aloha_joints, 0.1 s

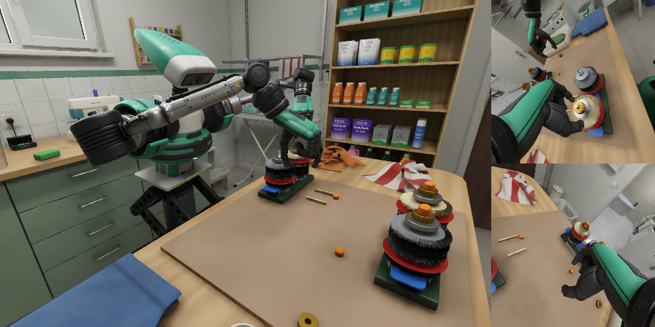R joints 111 51 -81 96 84 -74 32, 584 -171 209, -2 7 -100, 96 27 0, 32, tips 15 14 125, 15 79 126, 7 43 74, -10 41 66, -21 39 60. L joints 123 58 -95 103 124 -69 -30, 475 136 203, 0 0 -100, -26 96 0, 28, tips 15 -17 124, 15 -76 125, 6 -44 74, -10 -41 65, -22 -39 59. Torso joints 219. Base. Camera 734 -709 413, -46 82 -35, 88 48 -3
[2.139, 1.011, -1.661, 1.802, 2.159, -1.203, -0.522, 0.29, 0.015, -0.017, 0.124, 0.015, -0.076, 0.125, 0.006, -0.044, 0.074, -0.010, -0.041, 0.065, -0.022, -0.039, 0.059, 1.931, 0.898, -1.412, 1.668, 1.465, -1.284, 0.554, 0.33, 0.015, 0.014, 0.125, 0.015, 0.079, 0.126, 0.007, 0.043, 0.074, -0.010, 0.041, 0.066, -0.021, 0.039, 0.060, 0.219, 0.000, 0.000, 0.000]

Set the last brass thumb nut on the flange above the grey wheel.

[2.167, 1.124, -1.618, 1.834, 2.192, -1.304, -0.553, 0.29, 0.015, -0.017, 0.124, 0.015, -0.076, 0.125, 0.006, -0.044, 0.073, -0.010, -0.041, 0.066, -0.021, -0.039, 0.060, 1.872, 0.958, -1.404, 1.603, 1.478, -1.235, 0.401, 0.29, 0.015, 0.019, 0.124, 0.015, 0.074, 0.125, 0.007, 0.043, 0.074, -0.010, 0.041, 0.066, -0.021, 0.039, 0.059, 0.219, 0.000, 0.000, 0.000]
